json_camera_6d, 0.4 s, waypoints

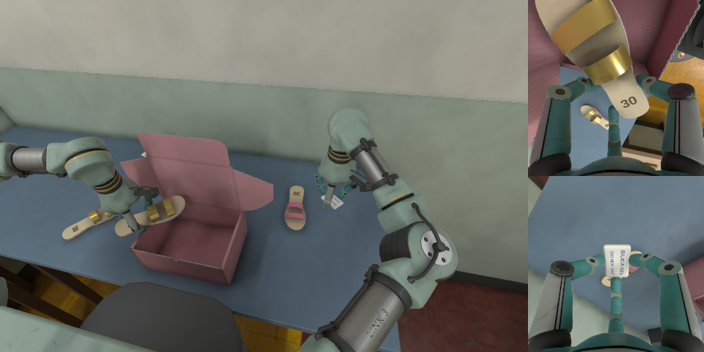R 190 58 712, 4 70 71, -100 9 -3, 38, tips 0 -26 146, 25 15 146, -22 13 145. L -348 113 692, 4 63 78, 49 67 -57, 56, tips 0 41 147, 25 -18 145, -29 -22 145. Base. Camera 721, -4 -70 -71
{"right": {"position": [0.190, 0.058, 0.712], "rotation": [0.089, 0.704, -0.704, -0.995, 0.094, -0.032], "gripper": 0.038, "thumb": [0.000, -0.026, 0.146], "index": [0.025, 0.015, 0.146], "middle": [-0.022, 0.013, 0.145]}, "left": {"position": [-0.348, 0.113, 0.692], "rotation": [0.873, -0.403, 0.274, 0.485, 0.667, -0.565], "gripper": 0.056, "thumb": [0.000, 0.041, 0.147], "index": [0.025, -0.018, 0.145], "middle": [-0.029, -0.022, 0.145]}, "base": [0.000, 0.000, 0.000]}

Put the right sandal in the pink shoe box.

{"right": {"position": [0.191, 0.058, 0.712], "rotation": [0.090, 0.704, -0.704, -0.995, 0.094, -0.032], "gripper": 0.023, "thumb": [0.001, -0.017, 0.143], "index": [0.013, 0.005, 0.141], "middle": [-0.015, 0.010, 0.144]}, "left": {"position": [-0.247, 0.089, 0.716], "rotation": [0.996, -0.011, -0.085, -0.038, 0.832, -0.553], "gripper": 0.041, "thumb": [0.000, 0.029, 0.144], "index": [0.021, -0.012, 0.143], "middle": [-0.024, -0.014, 0.143]}, "base": [0.000, 0.000, 0.000]}
